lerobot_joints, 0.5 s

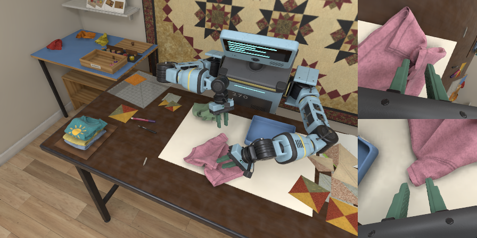R joints 136 33 -84 122 -84 81 40, 427 -52 94, 20 24 -95, 78 -63 0, 29. L joints 115 26 -73 75 -73 65 51, 633 24 66, 10 -70 -71, 8 -70 71, 28. Torso joints 347. Base. Camera 1265 152 900, -65 -35 -68, -46 89 -1
{"right_j1.pos": 136.0, "right_j2.pos": 32.9, "right_j3.pos": -84.4, "right_j4.pos": 122.0, "right_j5.pos": -84.0, "right_j6.pos": 80.9, "right_j7.pos": 40.1, "right_grip.pos": 26, "left_j1.pos": 114.8, "left_j2.pos": 25.7, "left_j3.pos": -72.7, "left_j4.pos": 74.9, "left_j5.pos": -73.4, "left_j6.pos": 65.1, "left_j7.pos": 51.2, "left_grip.pos": 25, "t1.pos": 347.3, "forward.pos": 0.0, "left.pos": 0.0, "turn_left.pos": 0.0}

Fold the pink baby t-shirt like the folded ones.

{"right_j1.pos": 137.6, "right_j2.pos": 27.2, "right_j3.pos": -84.8, "right_j4.pos": 114.2, "right_j5.pos": -82.0, "right_j6.pos": 83.2, "right_j7.pos": 55.7, "right_grip.pos": 26, "left_j1.pos": 116.7, "left_j2.pos": 31.2, "left_j3.pos": -70.1, "left_j4.pos": 77.5, "left_j5.pos": -70.9, "left_j6.pos": 69.8, "left_j7.pos": 46.5, "left_grip.pos": 30, "t1.pos": 347.1, "forward.pos": 0.0, "left.pos": 0.0, "turn_left.pos": 0.0}
